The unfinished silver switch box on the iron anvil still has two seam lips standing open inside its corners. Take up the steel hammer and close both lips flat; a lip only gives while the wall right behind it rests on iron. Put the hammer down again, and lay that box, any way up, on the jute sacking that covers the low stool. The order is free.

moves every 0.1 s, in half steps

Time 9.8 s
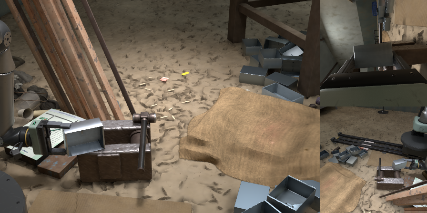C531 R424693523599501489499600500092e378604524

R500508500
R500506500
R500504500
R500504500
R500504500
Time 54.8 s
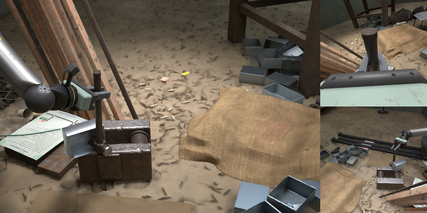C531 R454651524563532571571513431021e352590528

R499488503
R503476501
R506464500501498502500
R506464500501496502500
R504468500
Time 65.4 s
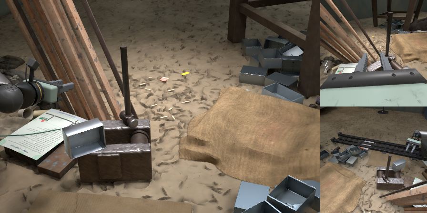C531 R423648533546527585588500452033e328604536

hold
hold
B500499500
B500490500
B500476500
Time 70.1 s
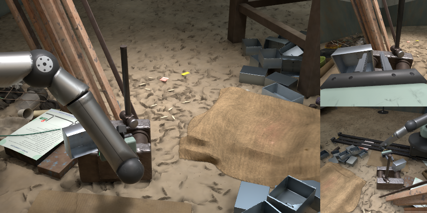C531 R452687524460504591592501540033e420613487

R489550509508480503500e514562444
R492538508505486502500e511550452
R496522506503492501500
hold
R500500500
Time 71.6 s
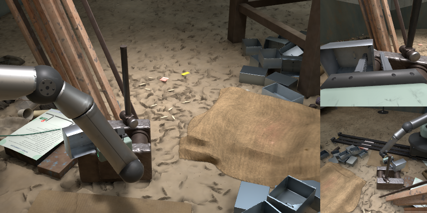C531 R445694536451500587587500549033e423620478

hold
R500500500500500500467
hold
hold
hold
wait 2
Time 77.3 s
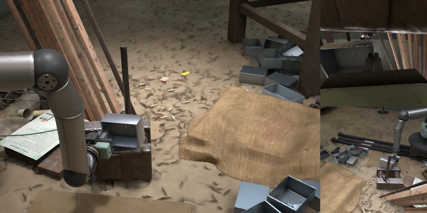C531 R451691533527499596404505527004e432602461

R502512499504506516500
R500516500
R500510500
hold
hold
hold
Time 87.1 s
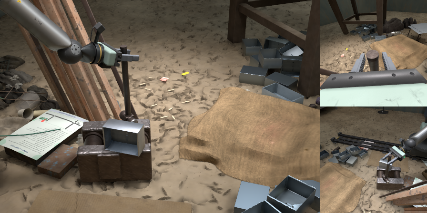C531 R474641571578531555558500418046e367559522

R502500499500500500460
R502500499500500500460
R500500500500500500490
R500500500500500500490
R500500500500500500490
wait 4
R500490500
R499482498
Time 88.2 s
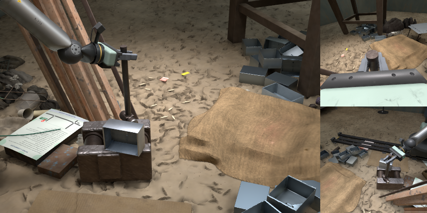C531 R474641571578531555558500418021e367559522

R491470495500504500500e473486503
R480468489502512499500e445494514
R462476477502522499500e417508524
R450484469500528500500e389524529
R442490465500532500500e379536526
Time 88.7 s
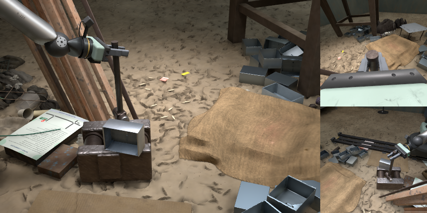C531 R466636566584532543546500411021e349559526

R442490464502534499500e373554522
R443492461500532500500e369576518
R446490459499532498500e372594510
R454490452501532497500
R459492448501532497500
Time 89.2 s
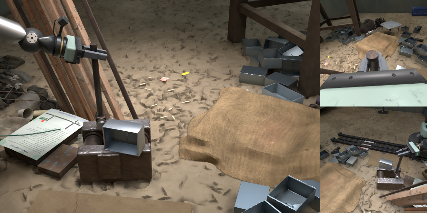C531 R451635555593532517518500402021e316577529

R467494442501532497500
R475494439501530497500
R482494430499530498500
R486494426499530498500e475590482
R490496424499530498500e489578485
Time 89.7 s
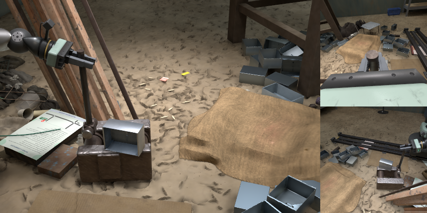C531 R445634538594531490489501401021e301606525

R490498424499530498500
R490498424499530498500
R492498428502528499500
R497498434504526498500e509532496
R502498436503526497500e513530499
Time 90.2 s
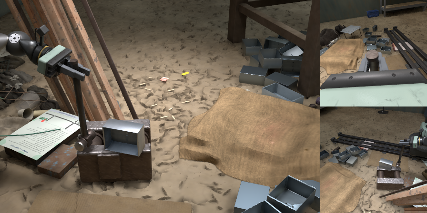C531 R443634518589531466463502407021e301617523

R506500441505524496500e519512505
R509498444507522495500e522494511
R512498445509520496500e524494512
R512500450509518496500e528500510
R509500459509516496500e523502508
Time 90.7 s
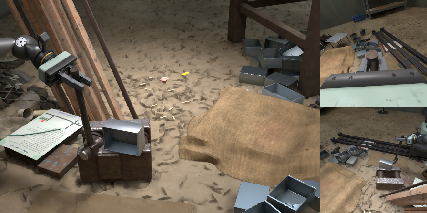C531 R445635502581530450445510417021e307619525

R507500469506512498500
R504496483504506498500
hold
hold
hold
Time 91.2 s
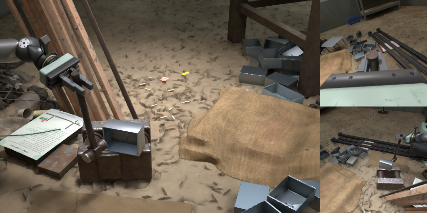C531 R446635498579530446441512420021e310619526

R506498508
R513496516502498499500
R521494524504498500500
R525492529
R526492531502496499500e522500506
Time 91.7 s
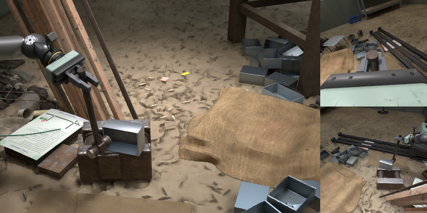C531 R451634503579532447441513420021e314618527

R526492531502496499500
R520492526
R513492521
R509494516
R505496511
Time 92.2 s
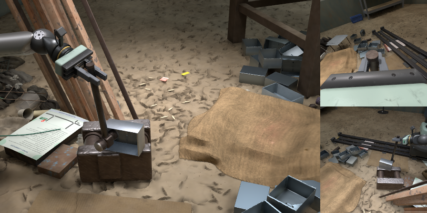C531 R455633509580532449443513419021e319618529

R502496506
hold
hold
hold
R496496500
hold
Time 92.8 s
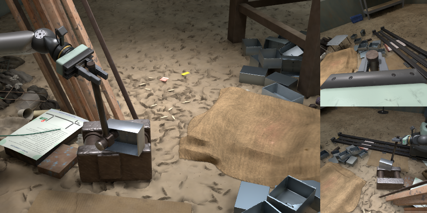C531 R456633510580532449443513419021e319618529

R496496500
R498520501
R506632504e513544490
R513736505e534562488
R509686511e533530497
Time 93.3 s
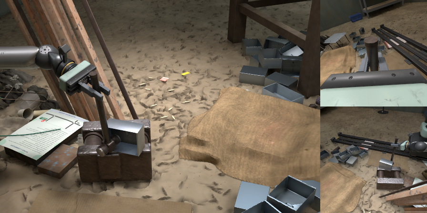C531 R456646510580531449443514419021e320623527

R501498497500500500500
hold
hold
hold
hold
R500486500e500484504
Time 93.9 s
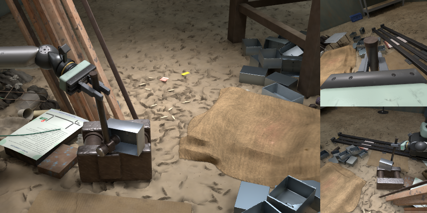C531 R456646510580531449443513419021e320623527

R498478501e499474507
R498472505499498498500e494470507
R495470509497496499500e491478504
R496468510497496499500e487486501
R495470509497496497500e489490500
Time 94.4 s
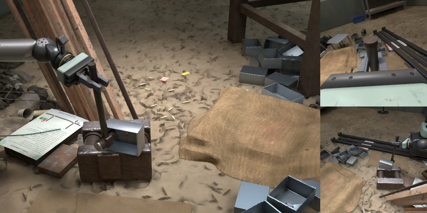C531 R456639512582529450445511417021e318617529

R498482505498498496500e496496500
R499492503e500498500
Re500498500
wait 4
R500498500
hold
hold
R500496500
hold
R499498503
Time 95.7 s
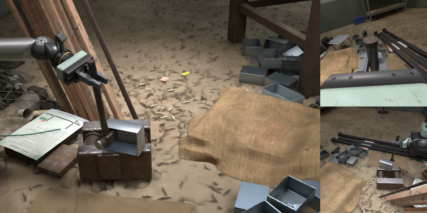C531 R456637512582527450446511417021e318617528

R498498505
R496498506
R497498503
R503570501
R509700501e529580481
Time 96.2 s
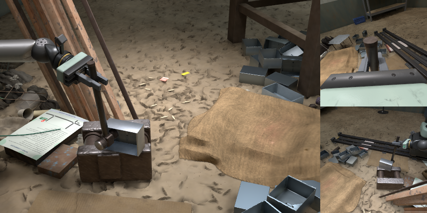C531 R455639513582527450446511417021e318620528

R509722501e545564488
R504626514e535508505
R500500500503502503500
hold
hold
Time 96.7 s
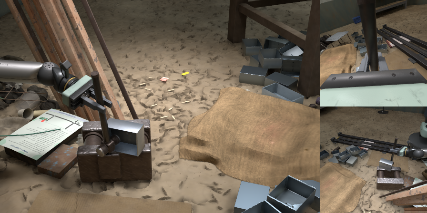C531 R457658513583526450446513417021e321627526

hold
hold
R500490500e502488504
R500482500500498500500e499476507
R497472503497490499500e488470507
R495470509497480497500e473474503
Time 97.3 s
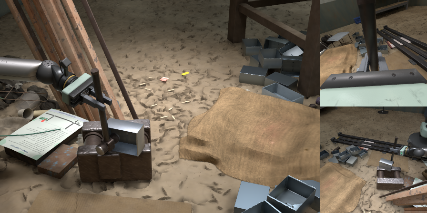C531 R457656513584525451447513416021e319623527

R496470510497476497500
R496470510497478497500
R496480506497486499500
hold
hold
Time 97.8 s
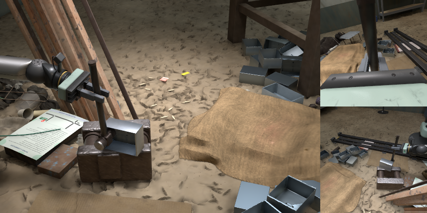C531 R456650515591522465462510408021e314620527

R498498501
hold
R502496504
R505494507
hold
R501518502
R499622503e517560484
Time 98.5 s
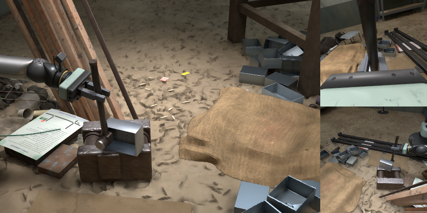C531 R456652516591522465462511408021e315621527

R498728501e542602472
R499688507e542572481
R500500496500502500500
hold
hold
